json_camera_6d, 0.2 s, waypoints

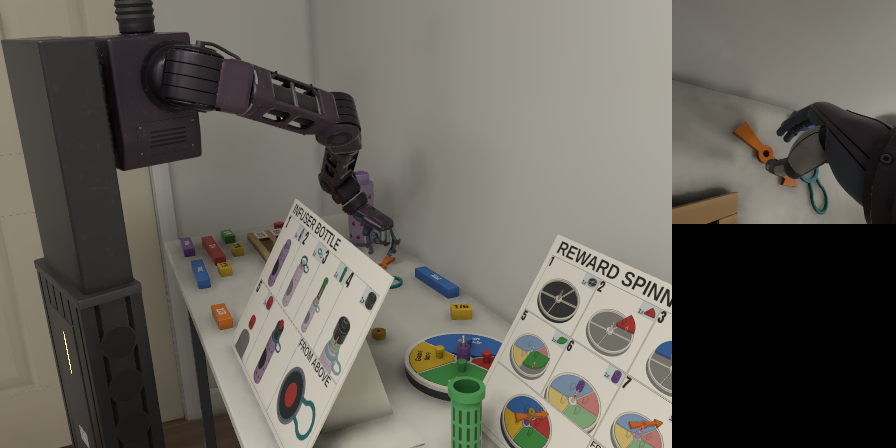R 105 61 1573, 6 95 31, 96 3 -28, 34, tips 13 16 105, 20 62 106, 5 62 106, -9 34 55, -18 33 50. Base. Camera 596, -5 -95 -31
{"arm": {"position": [0.105, 0.061, 1.573], "rotation": [0.279, -0.312, 0.908, 0.958, 0.033, -0.283], "gripper": 0.034, "thumb": [0.013, 0.016, 0.105], "index": [0.020, 0.062, 0.106], "middle": [0.005, 0.062, 0.106], "ring": [-0.009, 0.034, 0.055], "little": [-0.018, 0.033, 0.050]}, "base": [0.000, 0.000, 0.000]}

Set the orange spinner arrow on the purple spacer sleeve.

{"arm": {"position": [0.104, 0.064, 1.575], "rotation": [0.279, -0.312, 0.908, 0.959, 0.035, -0.283], "gripper": 0.033, "thumb": [0.013, 0.016, 0.105], "index": [0.020, 0.063, 0.106], "middle": [0.005, 0.062, 0.106], "ring": [-0.009, 0.034, 0.056], "little": [-0.018, 0.033, 0.050]}, "base": [0.000, 0.000, 0.000]}
